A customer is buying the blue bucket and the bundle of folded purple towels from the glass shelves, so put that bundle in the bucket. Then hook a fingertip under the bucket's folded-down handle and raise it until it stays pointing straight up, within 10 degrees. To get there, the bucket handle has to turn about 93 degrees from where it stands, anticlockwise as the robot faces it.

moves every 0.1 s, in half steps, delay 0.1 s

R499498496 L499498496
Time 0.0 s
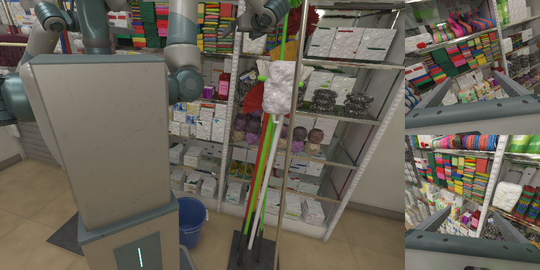C527 R539501490477529593597501524128e485437445 L415498489557507582580516442128e322557445

E510501
E534502
E567505
E599507
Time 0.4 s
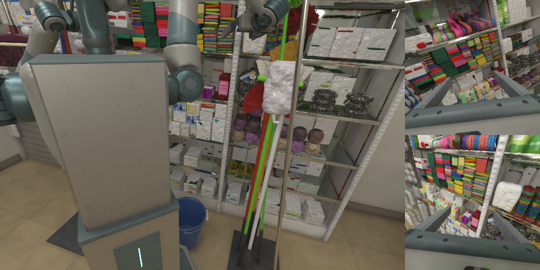C527 R539501490477529593597501524128e485437445 L415498489557507582580516442128e322557445

E621508
E628509
E619508
E595507
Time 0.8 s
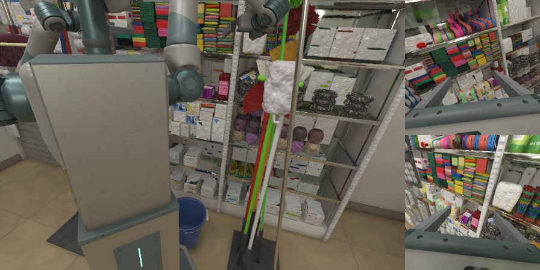C527 R539501490477529593597501524128e485437445 L415498489557507582580516442128e322557445

E560504
hold
hold
hold
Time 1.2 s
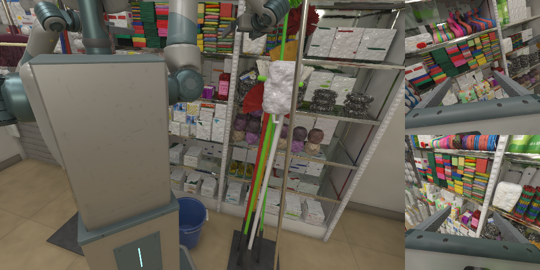C527 R539501490477529593597501524128e485437445 L415498489557507582580516442128e322557445

hold
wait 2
R485500508496504499500 L490500486500502502500
R469504520492508499497 L477502475497504504500
R442508539484514498500 L456506454495508505500
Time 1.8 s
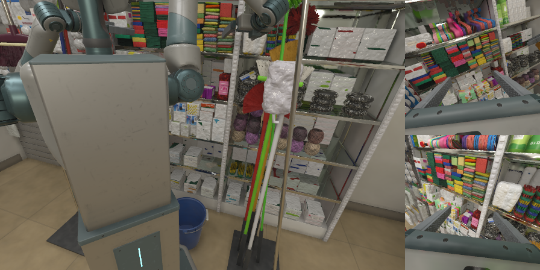C527 R539501491478530593597501523128e484437446 L414498488558508581580517442128e322557445

R420512554478520497497 L438510437493510507500
R404514568474526496500 L424510423491512509500
R399518573472528496497 L419512416490514511500
R401520571474528496500 L422510419490514511500
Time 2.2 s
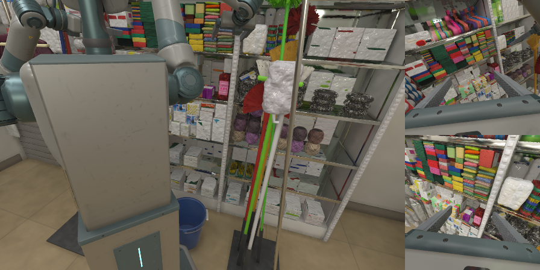C527 R526503500489542590599502511119e461444456 L404500478561513578576517437128e312556437

R410518568476526497497e312646559 L432510424493514509500
R416516567478524497500e337670571 L446508434493512507500
R420516572478524497500e364692582 L460506450495508505500
R418520580478526497495e383704575 L472504466495506505500
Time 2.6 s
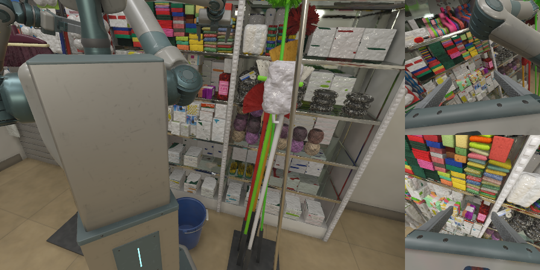C527 R511506512504555584600500496116e429466467 L393502466566520572570518431128e300556426

R417522588478526499500e404706568
R420522596478528499495e432696557
R431520604480528497500e460678553 L501500494
R459520609488526498500e484642546
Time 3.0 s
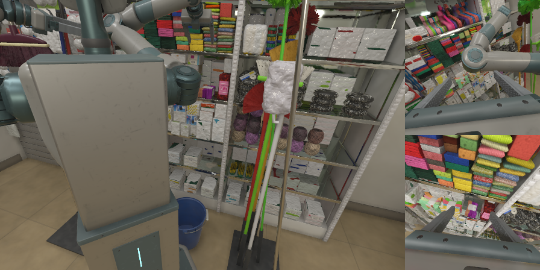C527 R497509526517565574598497480106e412499479 L389502464567522571568518429128e296556421

R506516604502518500500 L505498497
R544510589514510504500
R565502559518502504500
R562498535518498504500
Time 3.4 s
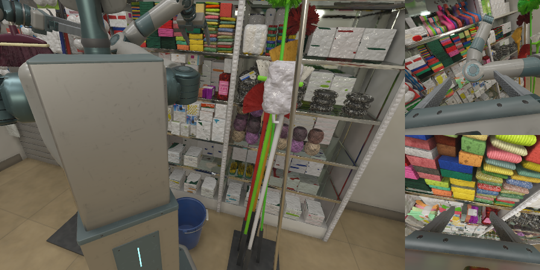C527 R497512543524566571595497470106e412517487 L389503463567522571568518429128e296556421

R541496514
hold
hold
hold
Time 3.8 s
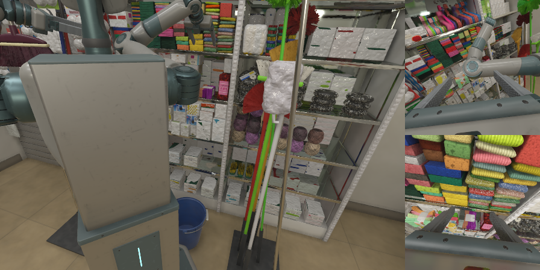C527 R503512546523562575596500471106e417516492 L390502463567522571568518429128e296556421

hold
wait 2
R505498497
R505498497 L505498497
R505498497
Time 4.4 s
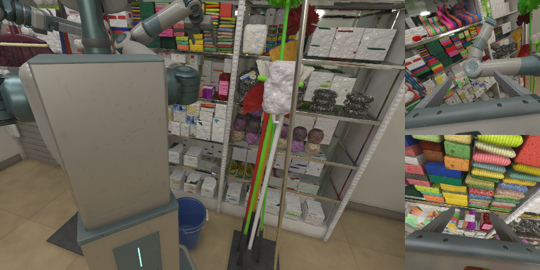C527 R503511546523561576596500471106e418516492 L390502463567522571568518429128e296556421

hold
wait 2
R502500498
R502506498e498514500 L502506498e502514500
R502516498e498524500 L502516498e502524500
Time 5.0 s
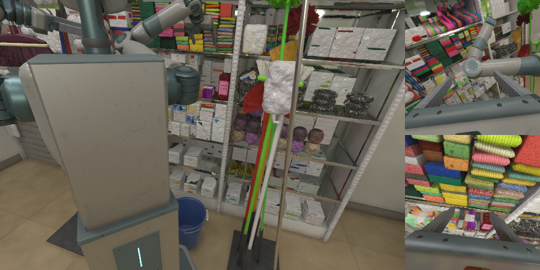C527 R503511546523561576596500471106e418515492 L390502463567522571568518429128e296555421

R502530498e498538500 L502530498e502538500
R502542498e498550500 L502542498e500548500
R502554498e498560500 L502554498e500560498
R502564498e496570499 L502564498e501572496
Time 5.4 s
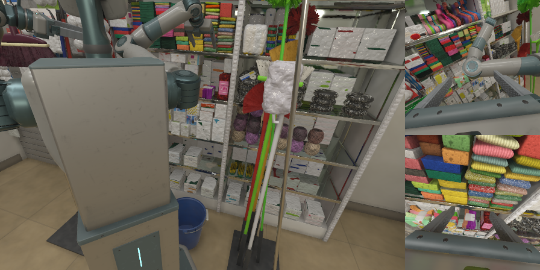C527 R503516546523561576596500471106e418520492 L390507463567522571568518429128e296560421

R502568498e496572499 L502568498e501576496
R502566498e496572499 L503566496e501574496
R502562498e496568499 L503560496e500568498
R503558496e498564500 L502556498e500564498
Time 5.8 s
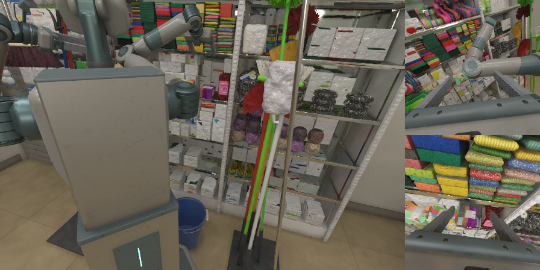C527 R503527546523561576596500471106e418530492 L390518463567522571568518429128e296571421

R503554496e498560500 L502552498e500560500
R502554498e498560500 L502554498e500560500
R502554498e498562500 L500556498e500562500
R502560498e498566500 L500560498e500566498
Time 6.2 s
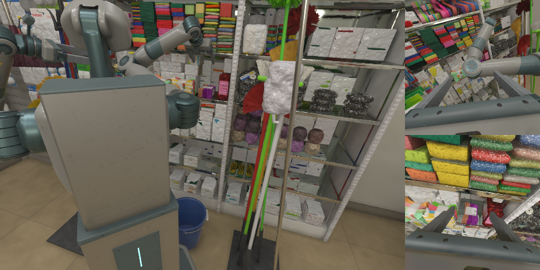C527 R503536546523561576596500471106e418540492 L390527463567522571568518429128e296580421

R502558498e498566500 L500558498e500566500
R502558498e498566500 L502558498e502564500
R502558498e498566500 L502558498e502564500
R502558498e498566500 L502558498e502564500
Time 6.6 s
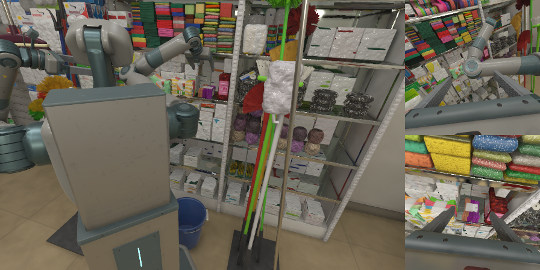C527 R503546546523561576596500471106e418550492 L390537463567522571568518429128e296590421

R502560498e496566499 L502560498e500566498
R500556498e498564500 L502556498e500562500
R500558498e496564499 L502558498e500564500
R502556498e498562500 L502554498e502562500
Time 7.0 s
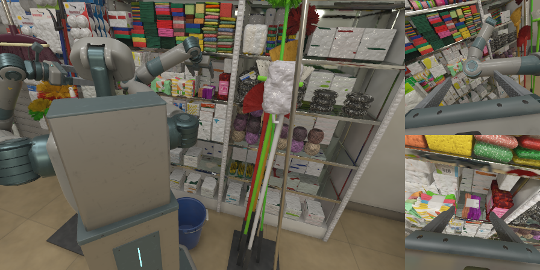C527 R504556546523561576596500471106e418560492 L390547463567522571568518429128e296600421

R502550498e498556500 L502550498e502556500
R502538498e500548500 L502538498e502544502
R502526498e500536500 L502526498e500532502
Le502518502
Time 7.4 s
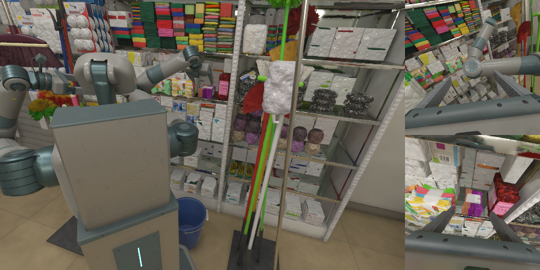C527 R503565546523561576596500471106e418568492 L390556463567522571568518429128e296609421

hold
hold
R509504511
R515508526500500500497
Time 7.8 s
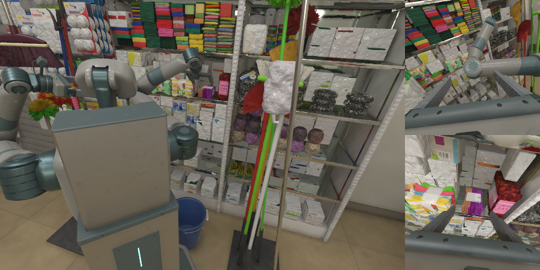C527 R504566546523561576596500471106e418570492 L390557463567522571568518429128e296610422

R522522547
R528536562
R528552576
R527562582
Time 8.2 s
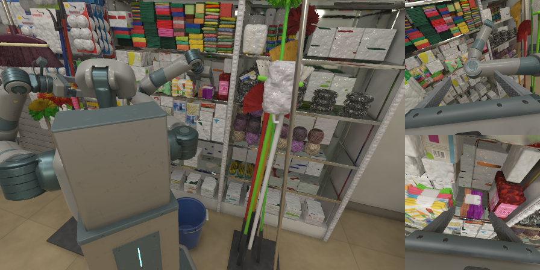C527 R506569553523562575596500471103e421573495 L390557463567522571568518429128e296610421

R527566582
R526564578
R523556566
R517546555
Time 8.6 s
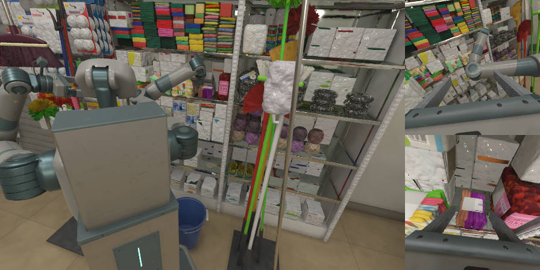C527 R511580566523562575596500471103e425581500 L390557463567522571568518429128e296610421

R514534542
R512526534
R507516521
R505508511
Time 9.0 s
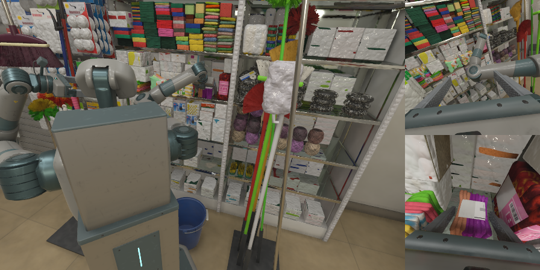C527 R513586575523562575596500471103e428587502 L390557463567522571568518429128e296610421

hold
hold
hold
R500500498500498500460
R500500498500498500460
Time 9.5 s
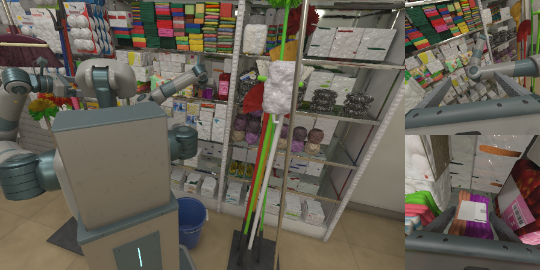C527 R513588576523562575596500471103e429588503 L390557463567522571568518429128e296610421

R502500498500500500460
hold
hold
R500498498
R500498498500500500465
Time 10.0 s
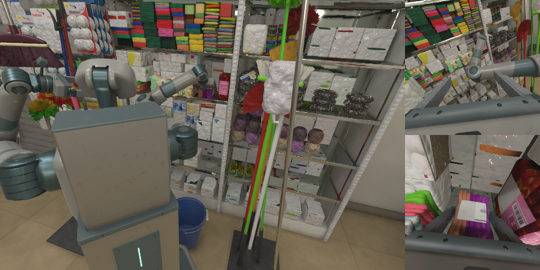C527 R514588576523562575596500471092e429588503 L390557463567522571568518429128e296610421

hold
hold
hold
hold
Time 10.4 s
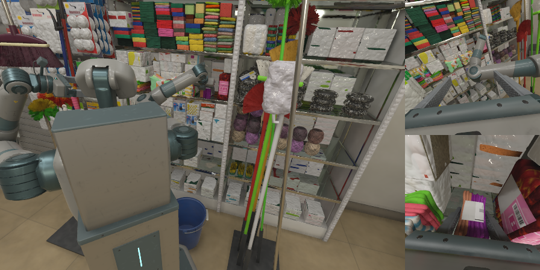C527 R513588576523562575596500471066e429588503 L390557463567522571568518429128e296610421

hold
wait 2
R500498498500500500495
R499492492
R496478483
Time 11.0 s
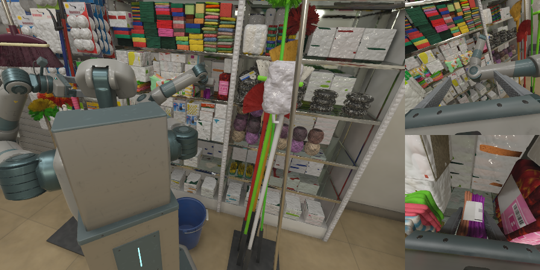C527 R513588576523562575596500471059e429588503 L390557463567522571568518429128e296610421

R492468467
R484464443
R475470418
R468478395 L501498496
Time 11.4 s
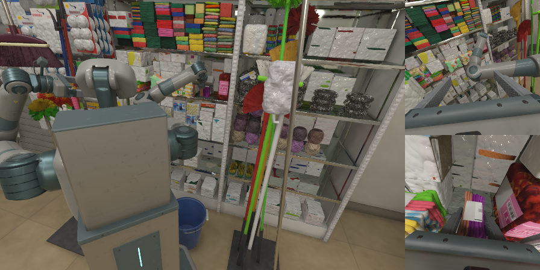C527 R512584570523561576596500471059e427585502 L390557463567522571568518429128e296610421

R464486380
R463490372
R463492372
R462494376e452478453
